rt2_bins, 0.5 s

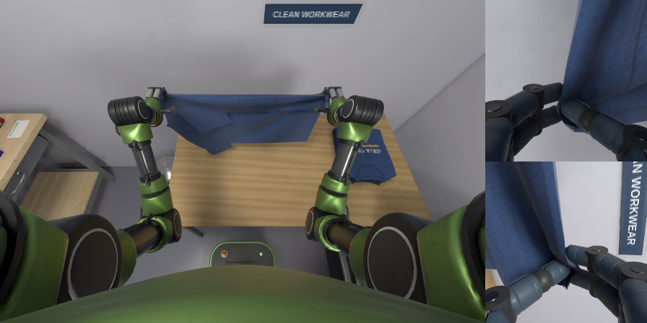R 652 -317 487, 96 0 -26, 26 0 96, 0, tips 0 -5 141, 12 7 144, -12 8 145. L 649 300 487, 96 0 -27, -27 0 -96, 0, tips 0 4 140, 12 -9 146, -12 -9 145. Base. Head 0 62. Camera 99 0 1003, 47 0 -88, 0 -100 0

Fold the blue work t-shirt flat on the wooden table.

0 97 128 142 128 112 128 255 128 128 128 128 128 128 128 128 128 97 128 141 128 112 128 255 128 128 128 128 128 128 128 128 128 128 128 128 128 128
